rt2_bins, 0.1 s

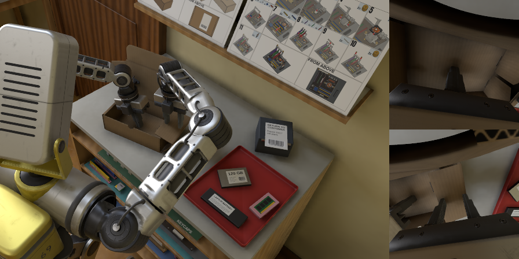R 500 -68 95, 2 -7 -100, 8 -99 7, 40. L 492 73 15, 3 -26 -97, 7 -96 26, 0. Base. Camera -213 -483 929, 63 29 -72, 49 -87 7

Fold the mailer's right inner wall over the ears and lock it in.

0 129 121 126 153 129 128 101 128 128 128 128 128 128 255 128 128 128
